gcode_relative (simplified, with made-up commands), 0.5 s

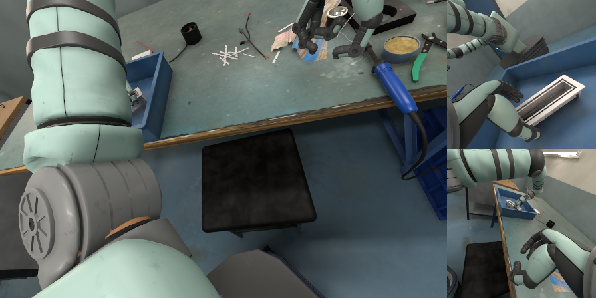R 474 171 165, -36 -4 -93, -5 100 -2, 10, tips 14 24 91, 14 56 91, 5 36 62. L 278 623 53, -24 2 -97, 15 99 -1, 63, tips 12 -2 105, 17 -77 105, 3 -77 106. Camera 258 64 356, 17 54 -83, 67 -68 -30

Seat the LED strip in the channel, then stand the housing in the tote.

T1 G91 G1 X0.0 Y0.0 Z0.0 A0.0 B0.0 C0.0 S9.7
T2 G91 G1 X8.2 Y-0.5 Z86.1 A0.0 B0.0 C0.0 S63.0
